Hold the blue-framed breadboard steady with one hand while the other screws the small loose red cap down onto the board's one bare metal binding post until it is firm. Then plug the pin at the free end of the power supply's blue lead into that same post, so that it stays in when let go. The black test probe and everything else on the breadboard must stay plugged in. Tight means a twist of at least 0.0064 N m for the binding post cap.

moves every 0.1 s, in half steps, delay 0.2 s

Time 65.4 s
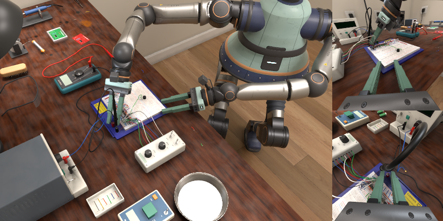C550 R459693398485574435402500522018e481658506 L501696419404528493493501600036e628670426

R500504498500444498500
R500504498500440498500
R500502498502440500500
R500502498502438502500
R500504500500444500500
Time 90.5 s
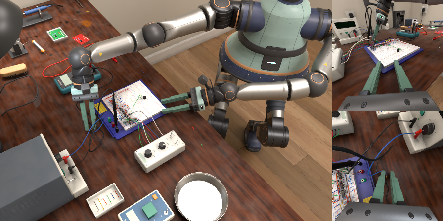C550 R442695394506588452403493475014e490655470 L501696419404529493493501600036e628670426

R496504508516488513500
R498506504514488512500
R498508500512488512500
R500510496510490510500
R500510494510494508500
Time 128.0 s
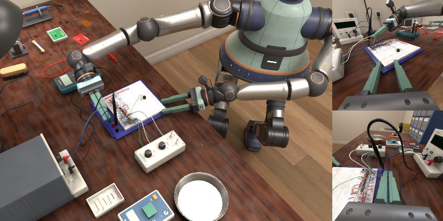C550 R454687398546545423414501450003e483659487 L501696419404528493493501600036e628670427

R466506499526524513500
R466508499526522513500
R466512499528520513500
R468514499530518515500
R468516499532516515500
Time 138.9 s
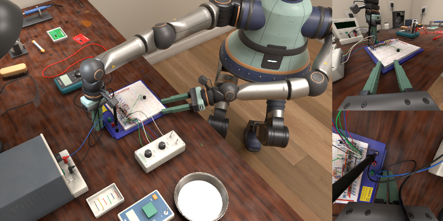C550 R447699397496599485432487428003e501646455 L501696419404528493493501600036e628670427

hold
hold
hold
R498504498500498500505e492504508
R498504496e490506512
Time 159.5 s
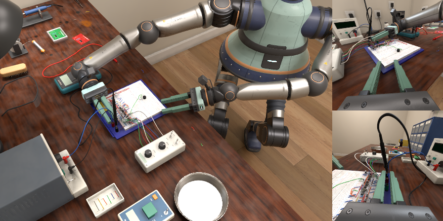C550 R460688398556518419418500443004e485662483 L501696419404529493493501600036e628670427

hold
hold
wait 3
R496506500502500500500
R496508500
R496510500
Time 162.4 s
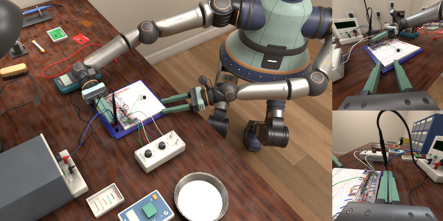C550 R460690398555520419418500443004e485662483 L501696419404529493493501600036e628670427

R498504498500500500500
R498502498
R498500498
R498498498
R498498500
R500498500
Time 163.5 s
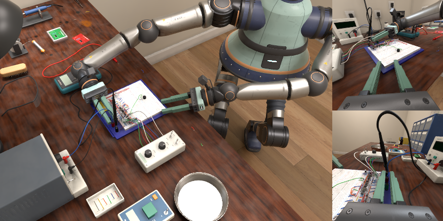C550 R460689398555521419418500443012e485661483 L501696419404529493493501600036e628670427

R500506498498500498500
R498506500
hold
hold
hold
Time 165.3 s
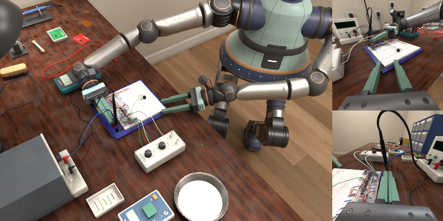C550 R460690397555520419417500444001e485662483 L501696419404529493493501600036e628670427

R498516500504500502500
R498518500
R498522500506500502500
R498524500
R498526500508500502500
R498528500508500504500
R498530500
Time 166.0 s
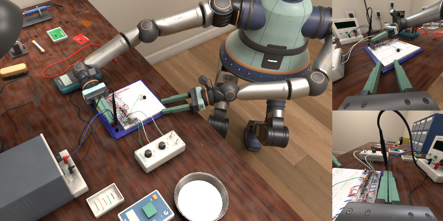C550 R460690397555521419417499444001e485662484 L501696419404529493493501600036e628670427

R496506498500500498500
hold
hold
hold
hold
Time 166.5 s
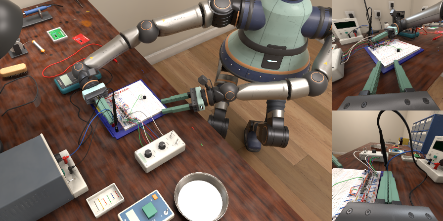C550 R460690397555520419417500444001e485662484 L501696419404529493493501600036e628670427

hold
R498504498 L504532496
R498502498
hold
R498500498
hold
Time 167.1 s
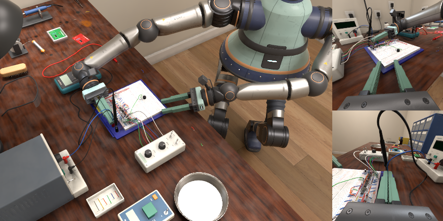C550 R460690397555521419417500444001e484661485 L501696419404528493493501600036e628670427

hold
R498500498500500500517
hold
hold
hold
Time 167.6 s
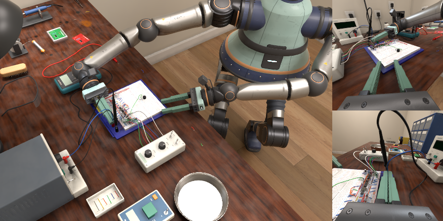C550 R460690397555522419417500444001e484661485 L501696419404528493493501600036e628670427

hold
hold
R498504500
hold
hold
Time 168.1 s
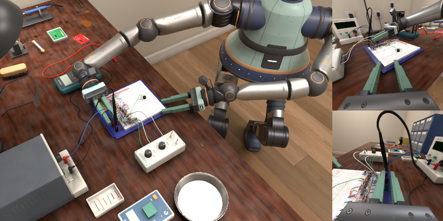C550 R460689397555521419417500444018e484661485 L501696419404528493493501600036e628670427

hold
R496504504
R490502512
R483496519 L504518496
R479492527 L506496496
R475480533 L522478499
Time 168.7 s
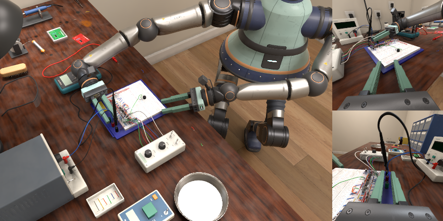C550 R458689400555521419417500444018e484661485 L501696419405529493493501600036e628670427

R475466535 L546460504
R479458531 L560464504
R483460525 L560480504e557502472
R489468518 L548492504e547502480
R494474512 L538496503
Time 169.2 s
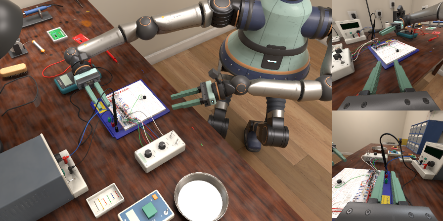C550 R452680408555521419417500444018e484658486 L512690420406532493492500600036e640669420

R496482506 L522500503
hold
L502502500
hold
L500500500
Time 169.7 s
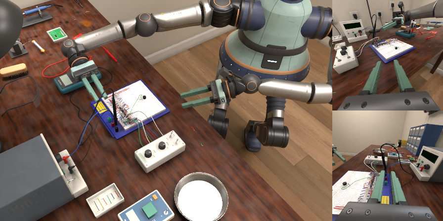C550 R451676410555521419417500444018e483656487 L518689420406532493492500600036e645670418

hold
hold
R502498500
hold
hold
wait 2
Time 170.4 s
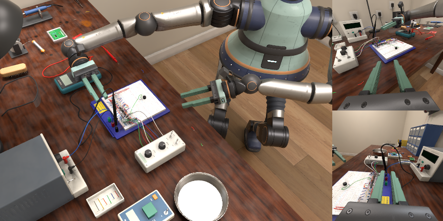C550 R451676410555521419417500444018e483656488 L518689420406532493492500600036e645670418

hold
hold
hold
hold
hold
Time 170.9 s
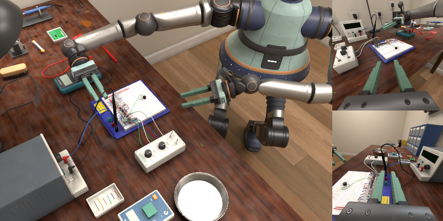C550 R451676410555521419417500444018e483656488 L518689420406532493492500600036e645670418

hold
hold
hold
hold
hold
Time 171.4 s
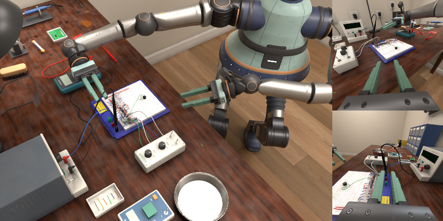C550 R451676410555521419417500444018e483656488 L518689420406532493492500600036e645670418

done
